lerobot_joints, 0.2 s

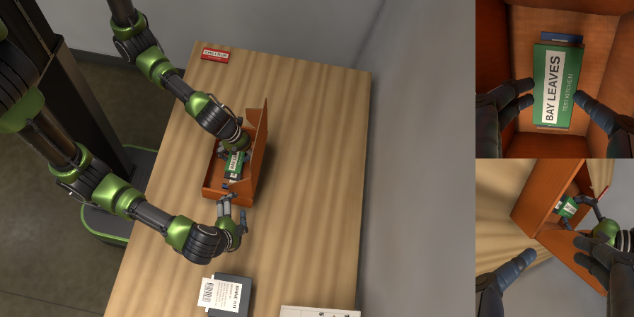R joints 17 2 96 30 -79 -134, 509 -175 150, 3 85 -52, -64 42 64, 46, tips 0 -32 145, 12 31 147, -12 31 146. L joints -33 -1 95 -24 -60 -141, 464 18 63, 0 0 -100, 100 0 0, 47, tips 0 31 144, 12 -33 146, -12 -33 146. Torso joints 719. Base. Camera 561 -511 1200, -7 42 -91, 98 22 2
{"right_j1.pos": 16.9, "right_j2.pos": 1.5, "right_j3.pos": 95.9, "right_j4.pos": 30.1, "right_j5.pos": -78.6, "right_j6.pos": -133.6, "right_grip.pos": 36, "right_thumb_x.pos": 0.0, "right_thumb_y.pos": -31.8, "right_thumb_z.pos": 145.1, "right_index_x.pos": 11.5, "right_index_y.pos": 31.1, "right_index_z.pos": 146.6, "right_middle_x.pos": -11.5, "right_middle_y.pos": 31.2, "right_middle_z.pos": 146.5, "left_j1.pos": -33.0, "left_j2.pos": -1.5, "left_j3.pos": 94.7, "left_j4.pos": -23.9, "left_j5.pos": -60.3, "left_j6.pos": -141.4, "left_grip.pos": 37, "left_thumb_x.pos": 0.0, "left_thumb_y.pos": 31.4, "left_thumb_z.pos": 144.0, "left_index_x.pos": 11.5, "left_index_y.pos": -32.7, "left_index_z.pos": 146.1, "left_middle_x.pos": -11.5, "left_middle_y.pos": -32.7, "left_middle_z.pos": 146.1, "t1.pos": 719.1, "forward.pos": 0.0, "left.pos": 0.0, "turn_left.pos": 0.0}

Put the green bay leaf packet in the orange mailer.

{"right_j1.pos": 16.9, "right_j2.pos": 1.1, "right_j3.pos": 96.1, "right_j4.pos": 29.8, "right_j5.pos": -78.2, "right_j6.pos": -133.5, "right_grip.pos": 37, "right_thumb_x.pos": 0.0, "right_thumb_y.pos": -32.1, "right_thumb_z.pos": 145.1, "right_index_x.pos": 11.5, "right_index_y.pos": 31.5, "right_index_z.pos": 146.7, "right_middle_x.pos": -11.5, "right_middle_y.pos": 31.6, "right_middle_z.pos": 146.5, "left_j1.pos": -33.0, "left_j2.pos": -1.5, "left_j3.pos": 93.5, "left_j4.pos": -24.3, "left_j5.pos": -59.1, "left_j6.pos": -140.7, "left_grip.pos": 26, "left_thumb_x.pos": 0.0, "left_thumb_y.pos": 3.0, "left_thumb_z.pos": 134.8, "left_index_x.pos": 11.5, "left_index_y.pos": -6.1, "left_index_z.pos": 139.0, "left_middle_x.pos": -11.5, "left_middle_y.pos": -6.1, "left_middle_z.pos": 138.9, "t1.pos": 719.1, "forward.pos": -0.1, "left.pos": 0.0, "turn_left.pos": 0.0}
